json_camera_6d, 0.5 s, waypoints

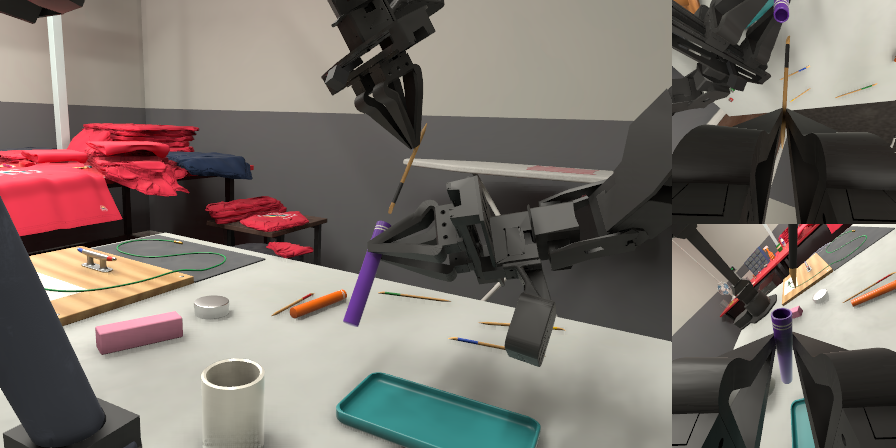R 44 26 479, -92 17 34, 38 43 82, 14. L 80 -93 524, 49 85 19, -47 7 88, 3. Camera 256, 3 -98 -20
{"right": {"position": [0.044, 0.026, 0.479], "rotation": [0.008, -0.887, 0.462, 0.382, 0.430, 0.818], "gripper": 0.014}, "left": {"position": [0.080, -0.093, 0.524], "rotation": [-0.738, 0.519, -0.431, -0.466, 0.071, 0.882], "gripper": 0.003}}

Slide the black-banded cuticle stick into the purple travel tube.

{"right": {"position": [0.044, 0.026, 0.479], "rotation": [0.007, -0.887, 0.462, 0.382, 0.429, 0.819], "gripper": 0.010}, "left": {"position": [0.077, -0.094, 0.517], "rotation": [-0.739, 0.520, -0.429, -0.464, 0.070, 0.883], "gripper": 0.000}}
